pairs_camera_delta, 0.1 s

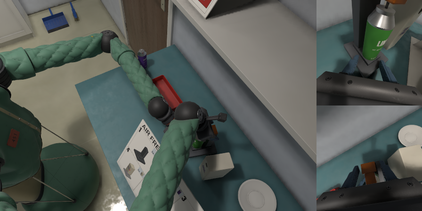R 211 96 853, 56 32 77, 17 86 -48, 60. L 142 151 975, 68 69 26, -57 72 -40, 60. Camera 1761, 0 -49 -87

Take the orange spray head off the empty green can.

R: position x=+0 y=+0 z=+1 grip=-40 | L: position x=+0 y=+4 z=+7 rotation rx=+0.5 ry=-0.8 rz=+0.4
